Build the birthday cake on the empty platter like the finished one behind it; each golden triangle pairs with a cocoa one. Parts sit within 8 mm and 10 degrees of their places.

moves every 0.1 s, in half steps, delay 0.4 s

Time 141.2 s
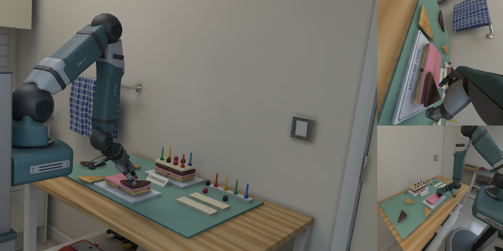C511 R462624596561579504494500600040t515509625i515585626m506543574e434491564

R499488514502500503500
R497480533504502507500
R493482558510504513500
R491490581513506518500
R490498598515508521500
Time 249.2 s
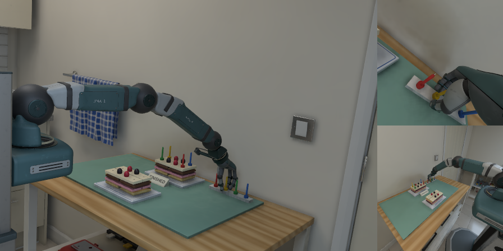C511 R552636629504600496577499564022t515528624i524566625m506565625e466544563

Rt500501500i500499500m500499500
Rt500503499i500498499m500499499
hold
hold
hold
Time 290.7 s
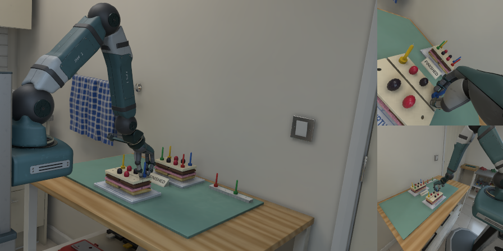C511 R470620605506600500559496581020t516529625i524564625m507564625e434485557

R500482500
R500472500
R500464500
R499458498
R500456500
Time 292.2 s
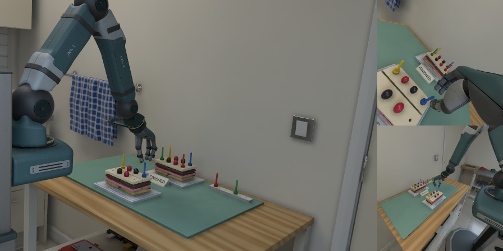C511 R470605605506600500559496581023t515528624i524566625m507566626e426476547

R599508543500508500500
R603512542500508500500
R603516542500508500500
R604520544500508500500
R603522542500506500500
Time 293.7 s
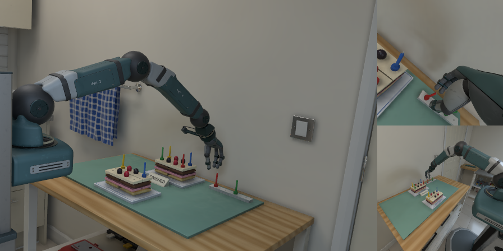C511 R539618635504600496572500570027t515526624i524568625m507568626e460522565

R497512499500500500500
R500504500
hold
hold
R500514500
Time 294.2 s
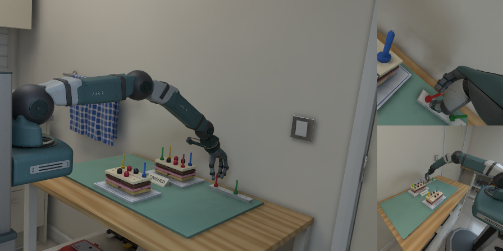C511 R543628637504600496572500569027t515526624i524568625m507568626e462534566

R500526500
R500530500
R500526500
R500518500
R500512500
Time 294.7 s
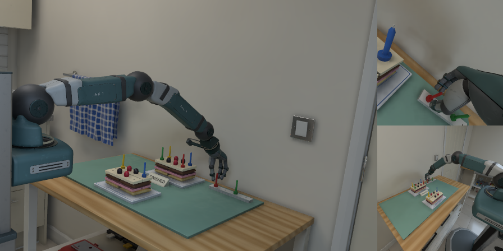C511 R543630637504600496572500569027t515526624i524568625m507568626e463537566

hold
hold
hold
Rt500506500i500495500m500494500
hold
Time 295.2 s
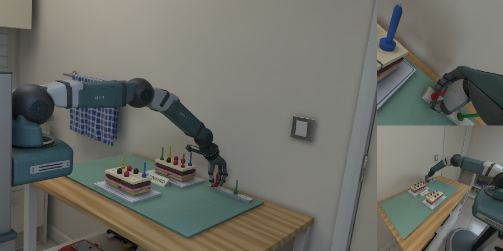C511 R543635637504600496572500569027t515526624i524568625m507568626e463540567

Ri500494500m500494500
Rt500505500i500494500m500494500
Rt500504500i500494500m500494500
Rt500502500i499499500m500494500
Rt500503499i499497499m500498499
Rt500504498
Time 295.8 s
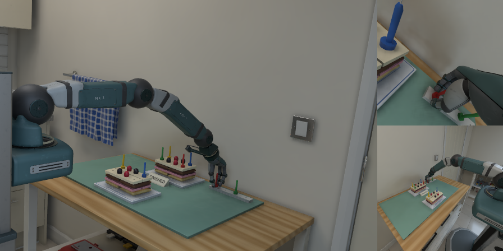C511 R543635637504600496572500569016t515531624i524563626m507562626e463540567

hold
hold
hold
R500488500
R498476497
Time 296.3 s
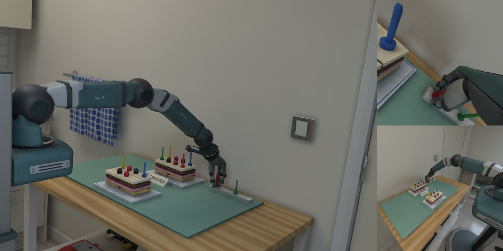C511 R543635637504600496572500569012t515533625i524561626m507559626e463540567

R486462478
R470454455500502500500
R454452437500504500500
R445456426500504500500
R438460426
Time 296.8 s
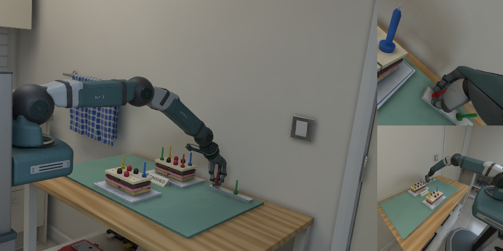C511 R542632636504600496572500569012t515533624i524560626m507559626e463534566

R433462426498502501500
R428464432
R424464437
R418466443
R415468449
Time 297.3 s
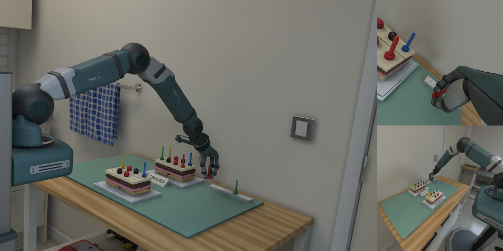C511 R530621620505600497574499567012t515533624i524560626m507559626e458510559

R412470456499496503500
R407472463498494501500
R402476471498492501500
R399480477498490501500
R396486484498488501500
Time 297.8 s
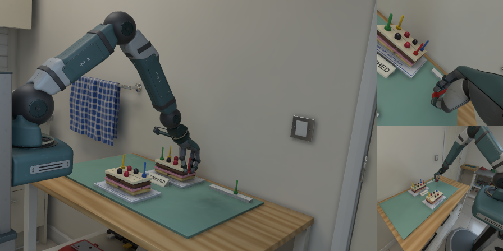C511 R507611602504600497574499567012t515533624i524560626m507559626e443486549

R394494492498484501500
R397508500498482501500
R404524505501482502500
R433540506501488502500
R463550504501492502500t501503500m499497498
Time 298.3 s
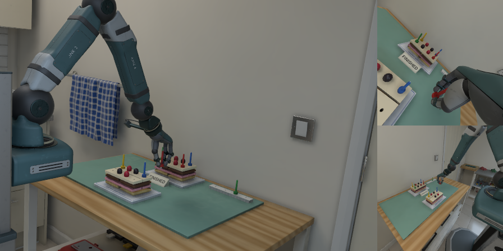C511 R480606595505600497567499574012t515533624i524560626m507559626e429475543

R483542503
R493526504
R498512501t500503499m500499499
R500504500500500500500
hold
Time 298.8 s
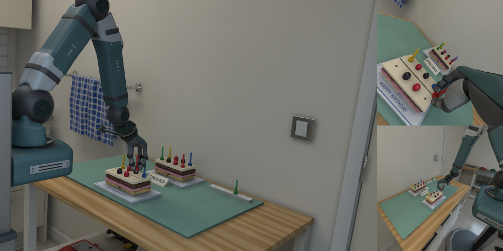C511 R462615595505600497558499581012t515532624i524560626m506559625e429479550

hold
R499500503
R498504504
R498508501
R500508500
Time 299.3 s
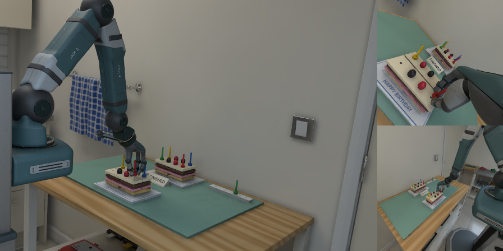C511 R462617595505600497558499582012t515532624i524560626m506559625e430480551

R500510500
R500510500
R500508500
R500504500
R500502500
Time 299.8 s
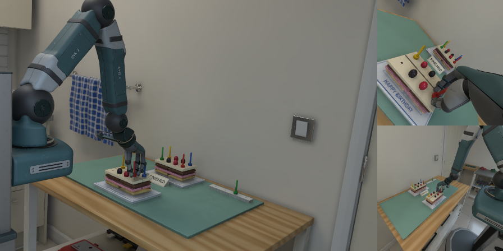C511 R462618596505600498558499582012t515532624i524560626m506559625e431481553

Rm500499500
hold
hold
Rt500502500i500499500m500499500
Rt501500500i500499500m500500499
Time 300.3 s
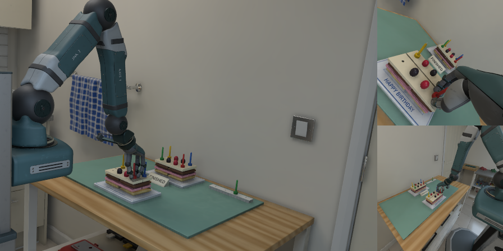C511 R462620596505600498558499582012t515532624i524560626m506559625e431482554

Rt500498500i500502500m500502500
Rt500496500i500505500m500504500
Rt500496500m500504500
Rt500498500i500505500m500504500
Ri500502499
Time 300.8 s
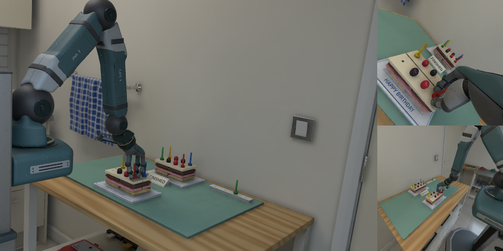C511 R462620596505600498558499582013t515532624i524560626m506559625e431482554

hold
R500496500m500501500
R500488500
R500476500
R500466500
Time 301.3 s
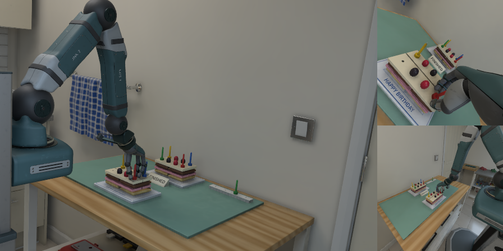C511 R462620596505600498558499582022t515528624i524566626m506564625e431482554

R499460498
R500456500
R500458500
R500466500
R500478500
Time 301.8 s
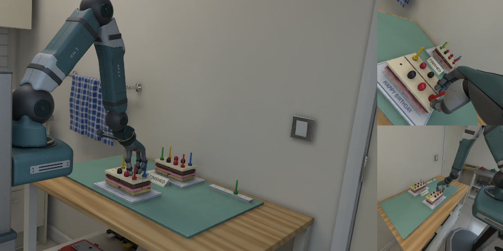C511 R462614596505600498558499582022t515528624i524566625m506565625e427477549

hold
hold
hold
R517490504t500497500i500502500m500503500
R536480509500504500500
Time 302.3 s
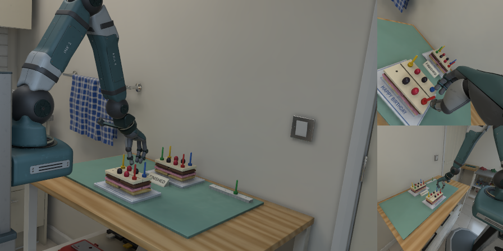C511 R462605596505600498558499582022t515528624i524566625m506565625e422473543

R563482515500510500500t500498500
R587490519500514500500
R606498524500514500500
R616504528500514500500
R620508527500514500500
